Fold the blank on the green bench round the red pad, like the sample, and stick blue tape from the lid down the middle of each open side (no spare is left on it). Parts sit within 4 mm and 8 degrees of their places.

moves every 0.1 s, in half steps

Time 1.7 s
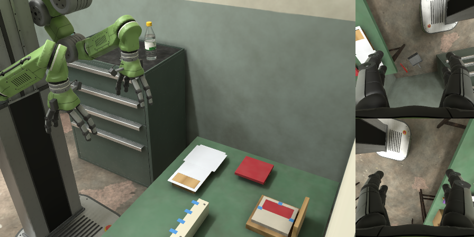C532 R411650479502600501594499465126t518426647i518574647m482574647r482426647e340616488 L456650532500600497432502573126t518574647i518426647m482426647r482574647e396616572

hold
B501503498
B502511493
R501500502 L501500502 B505522486
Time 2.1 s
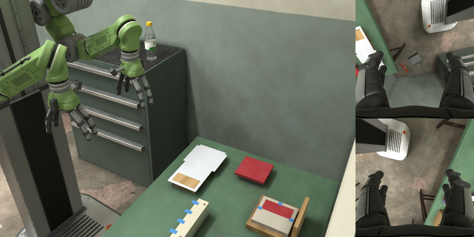C532 R412650479502600501593498464126t518426647i518574647m482574647r482426647e341616489 L457649532500600497433502574126t518574647i518426647m482426647r482574647e398616573

B508534479
B511543473
B512551469
B513556466
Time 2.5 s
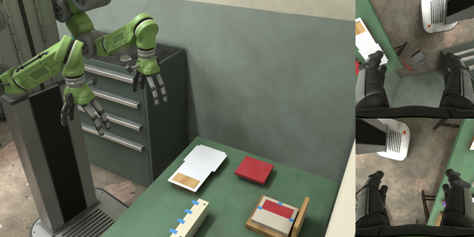C532 R421650487502600501591499458126t518426647i518574647m482574647r482426647e351616502 L470650537500600497438502579126t518574647i518426647m482426647r482574647e414616581

B514559463
B515558462
B515557464
B514554466
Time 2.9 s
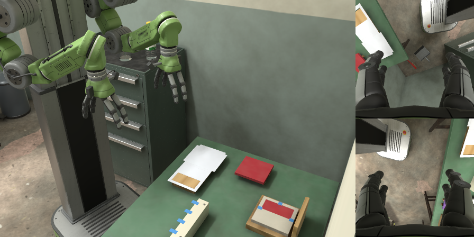C532 R437650498502600501585499447126t518426647i518574647m482574647r482426647e367616519 L492650541499600497448502586126t518574647i518426647m482426647r482574647e438616591

B512548470
B509539475
B507530481
B504520487
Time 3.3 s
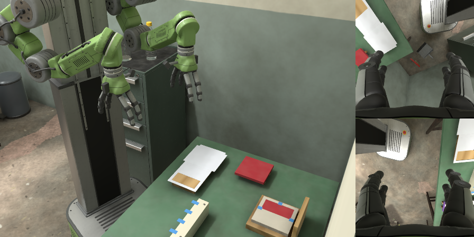C532 R448650503502600500581499441126t518426647i518574647m482574647r482426647e379616530 L505650542499600497454502589126t518574647i518426647m482426647r482574647e456616596

B502509494
hold
hold
hold
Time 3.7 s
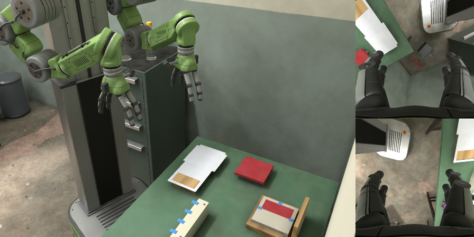C532 R447650503502600501580499441126t518426647i518574647m482574647r482426647e381616532 L505649542499600497455502589126t518574647i518426647m482426647r482574647e458616597

hold
hold
R499510462485498507500 L537514516509508490500
R489520415469494516500 L568524529519518476500
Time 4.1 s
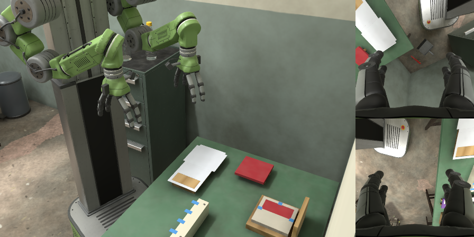C532 R447651497499600493581497442126t518426647i518574647m482574647r482426647e382617531 L510652544504600502459500591126t518574647i518426647m482426647r482574647e459616596

R483522386458492522500 L591526534527524467500
R480516373455488524500 L603522534532528463500
R479506369453486528500 L612516532533532462500
R482494369452482532500 L615508529535536461500
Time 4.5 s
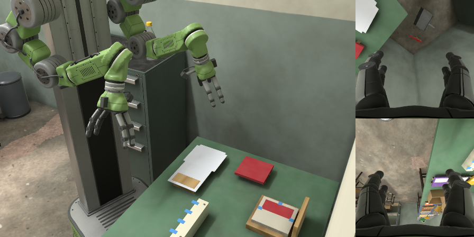C532 R442654470482591462587496450126t518426647i518574647m482574647r482426647e388620528 L533656551531593520478487597126t518574647i518426647m482426647r482574647e462622592

R486482371450478534500 L616498523538538461500
R489472374451476535500 L614490515538538461500
R496462376452474540500 L609480506536538462500
R504454380453470544500 L604474497537540464500
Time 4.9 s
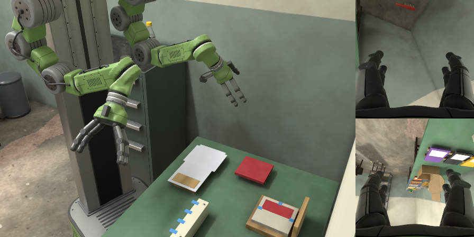C532 R441647442470566431594508466126t518426647i518574647m482574647r482426647e395625524 L558653554560574530498464593126t518574647i518426647m482426647r482574647e467628588

R516448388455466546500 L598470486539540465500
R525446396457464546500 L593466477539540465500
R539444406462464548500 L587462470540542467500
R549444415464462548500 L580460462540542467500
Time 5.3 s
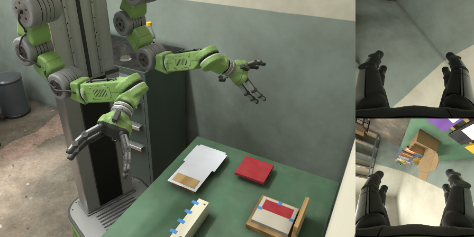C532 R448635419473534410593534485126t518426647i518574647m482574647r482426647e401628520 L578645549583549527512437577126t518574647i518426647m482426647r482574647e471631584

R559446425467462548500 L574458451540542470500
R567450434467460548500 L566458442540542470500
R578456443468458550500e517500480 L558460436541542471500
R584462451473458551500e517494480 L552462431543542470500
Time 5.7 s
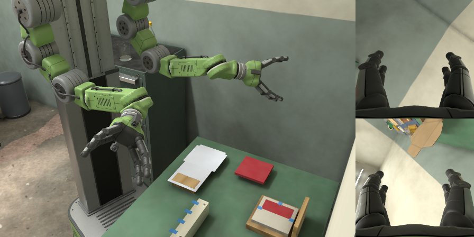C532 R464624405493506400577563498126t518426647i518574647m482574647r482426647e406628515 L593636536596524511516415550126t518574647i518426647m482426647r482574647e475633580

R590468461474458550500 L544462425541542471500
R595474470474456550500 L536466418541542471500
R600482482476454549500 L528472415542542473500
R602490491477454550500 L522476411542542473500
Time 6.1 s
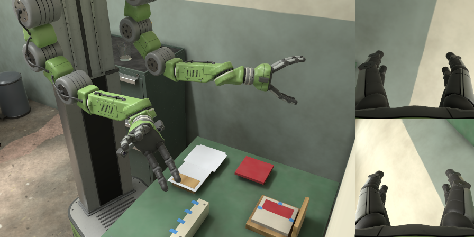C532 R485619400524492403549587505126t518426647i518574647m482574647r482426647e410627510 L601630518599505487507402518126t518574647i518426647m482426647r482574647e480633577

R604496500476454549500 L514480408542542473500
R603502508477454548500 L506484407542542473500
R600508521477452548500 L499492408544544474500
R597510529476450546500 L493496410542544475500
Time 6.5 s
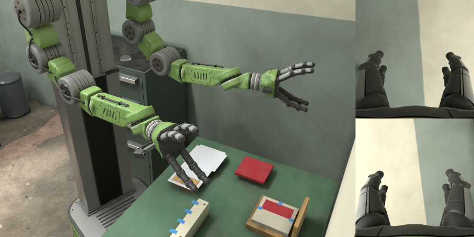C532 R508621402557491418515599499126t518426647i518574647m482574647r482426647e414625505 L602627497591496458489401487126t518574647i518426647m482426647r482574647e485632573

R590514540475450545500 L484502412541544474500
R586518548475450542500 L478508411541544474500
R577524555474450540500 L472516416542544473500
R567528559472448541500 L469520422542544473500
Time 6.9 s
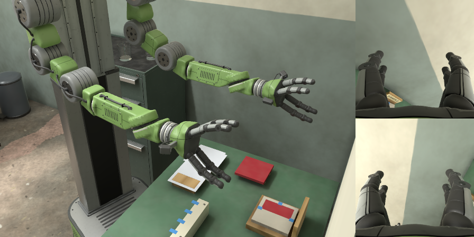C532 R527625413583499444488597480126t518426647i518574647m482574647r482426647e418620501 L597630478573497432464414465126t518574647i518426647m482426647r482574647e490625569

R555536563471448540500 L464526429541542474500
R544542565469448538500 L462530435541542474500
R533546568468448537500 L458538444541544474500
R523546569467448535500 L459538451541544474500
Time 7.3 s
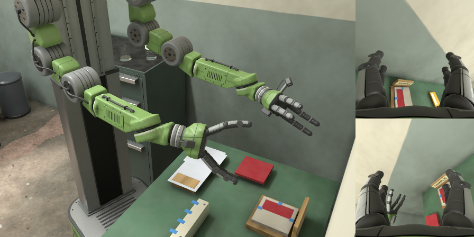C532 R537635427596515476475584452126t518426647i518574647m482574647r482426647e421618497 L589638464550508414437435458126t518574647i518426647m482426647r482574647e497618565

R512550571467448532500 L457542461541544474500
R502550571466446531500 L456546469539544472500
R491550570465444527500e511490485 L456550479539544472500e533492480
R481546568465444524500 L460548486541544474500
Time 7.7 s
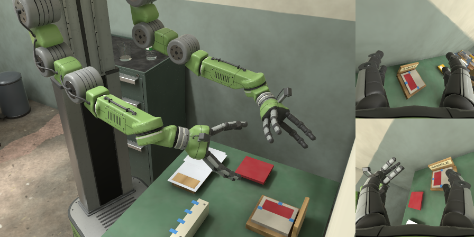C532 R537647443594533507483563424126t518426647i518574647m482574647r482426647e423617493 L580649458525527407414462466126t518574647i518426647m482426647r482574647e503615562

R473546564465442521500 L461548496539544475500
R466542562464440517500 L463548505539546475500
R458542559465440514500 L463550515538546476500
R452538555465438511500 L467546522538546476500
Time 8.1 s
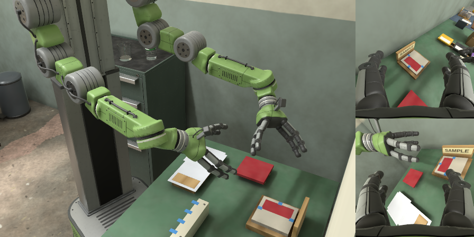C532 R531655455583547530508543410126t518426647i518574647m482574647r482426647e425615491 L573659459504547412402483487126t518574647i518426647m482426647r482574647e509611558

R448534551467438507500 L470546533536548478500
R445532546467438504500 L474542540536548478500
R440530540467438501500 L477540548536548481500
R437526534469436500500 L481534555537548482500
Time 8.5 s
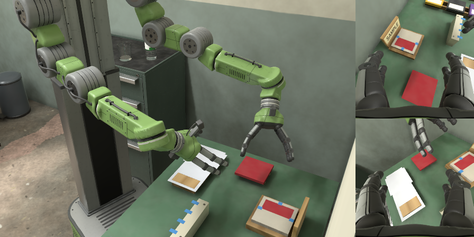C532 R520663465564559549547521414126t518426647i518574647m482574647r482426647e426614489 L567669467485569429402499519126t518574647i518426647m482426647r482574647e515606555

R436524530469436497500 L487526560536546483500
R438520523472438495500 L490520560533542486500
R447516515476448494500 L493512548524532491500
R458510509482460494500 L495506535516522494500
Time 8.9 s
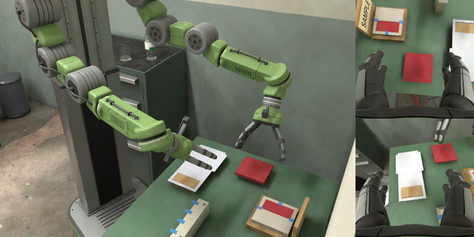C532 R506668470541569559581502441126t518426647i518574647m482574647r482426647e427613488 L565675480475585454413501549126t518574647i518426647m482426647r482574647e519602552

R474506506490476498500 L497500518510512497500
R488500502 L495498507504504499500
L496498501
hold
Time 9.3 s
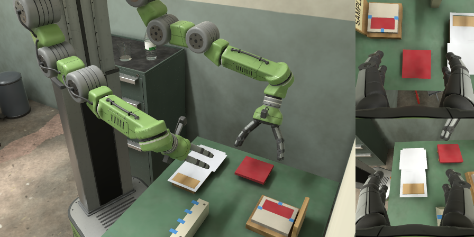C532 R504669470537571560585500447126t518426647i518574647m482574647r482426647e427613487 L565676482474587457415500552126t518574647i518426647m482426647r482574647e520600551

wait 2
R495498504 L496496501
R494496502 L493494501
R494496502 L491496502
hold
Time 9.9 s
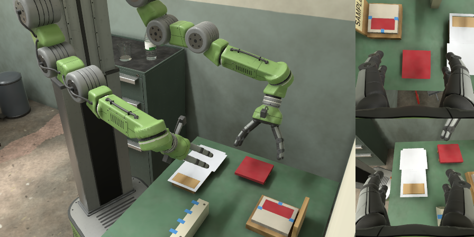C532 R504668470537571560585500447126t518426647i518574647m482574647r482426647e427613488 L564675482474587457415500552126t518574647i518426647m482426647r482574647e519600552

hold
hold
R498502501 L498500501
R498512501e503512497 L498510501e505512496
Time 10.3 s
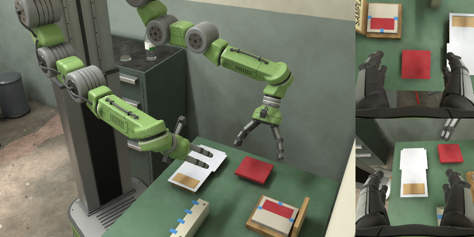C532 R504669470537571560585501447126t518426647i518574647m482574647r482426647e427613488 L564676482474587457415500552126t518574647i518426647m482426647r482574647e519601552

R496526501e503528497 L497524503e503528497
R496534501e503536497 L496534501e503536497
R498528501e503530497 L497528500e503530497
R498514501 L497516500e503518497
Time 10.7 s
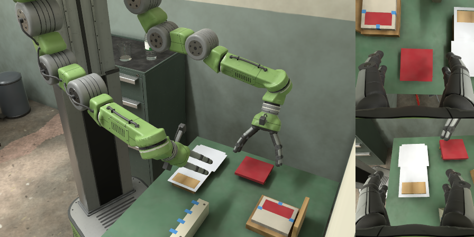C532 R504676470537571560585501447126t518426647i518574647m482574647r482426647e427620488 L564682482474587457415500552126t518574647i518426647m482426647r482574647e519607552

hold
hold
hold
L497498503
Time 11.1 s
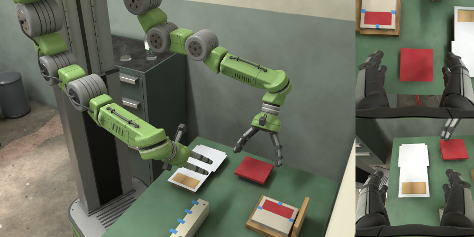C532 R503676470537571560585500447126t518426647i518574647m482574647r482426647e427620488 L564682482474587457415500552126t518574647i518426647m482426647r482574647e519608552

R498500501t500502500i500499500m500499500r500501500 L497500503t500498500i500502500m500502500r500498500
R500508510t500507500i500493500m500493500r500507500e505496496 L489520499t500495500i500505500m500505500r500495500e497520497
R505518525499500498500t500512500i500488500m500488500r500512500e503494500 L480544498500502500500t500495500i500505500m500505500r500495500e490546498
R507524533t500511500i500489500m500489500r500511500e504494507 L482554500t500496500i500505500m500505500r500495500e493552498
